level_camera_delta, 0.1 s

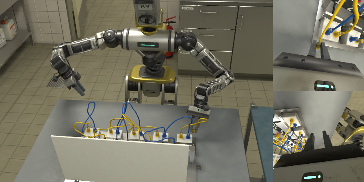R -323 1040 1505, 48 88 2, -3 -1 100, 28. L 252 1184 1344, -26 85 -46, -97 -22 14, 15. Base. Camera 1240, -2 57 82, 100 4 0

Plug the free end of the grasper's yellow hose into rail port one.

R500500500 L502461497496521503485 B500500500
